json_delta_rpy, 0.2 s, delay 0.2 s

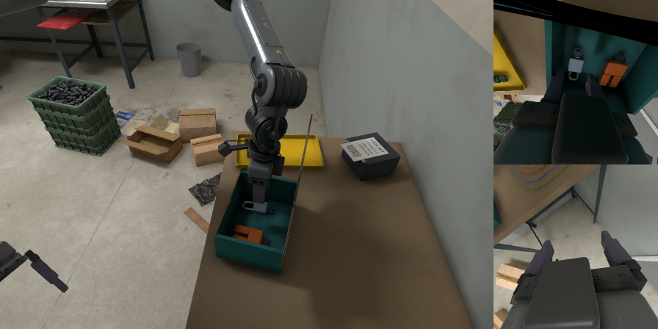R 328 -234 117, 71 3 -71, 1 -100 -3, 94. L 493 238 84, 0 0 -100, 32 -95 0, 44. Base. Camera 729 -185 651, -39 59 -70, 83 56 1

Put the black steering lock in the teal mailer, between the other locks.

{"left": {"position": {"x": -16.7, "y": 21.9, "z": 15.1}, "rotation": {"roll": 0.3, "pitch": 0.0, "yaw": -6.8}}}
